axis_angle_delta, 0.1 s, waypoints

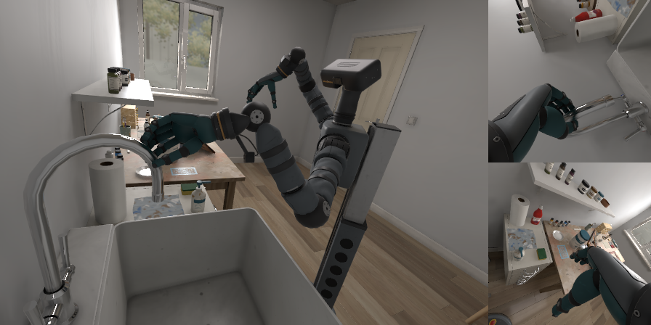R 383 7 1239, 0 0 -100, 100 0 0, 96, tips 15 -12 123, 21 106 124, 4 106 125, -13 107 122, -28 104 102. L 403 607 1160, 33 82 -47, -93 37 -1, 19, tips 14 -29 124, 21 -63 126, 4 -64 126, -12 -63 122, -28 -59 110. Camera 104 928 1341, 30 -88 -37, -92 -37 14

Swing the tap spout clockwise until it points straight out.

right position: -0.1 0.0 0.0; rotation: 0.27 -0.91 0.30 0.1
left position: -3.2 2.1 0.0; rotation: 0.02 0.03 -1.00 10.8; gripper: 0.4; thumb: 0.1 -0.4 -0.1; index: 0.0 0.2 -0.1; middle: 0.0 0.3 -0.1; ring: 0.0 0.2 -0.1; little: 0.0 0.0 0.0
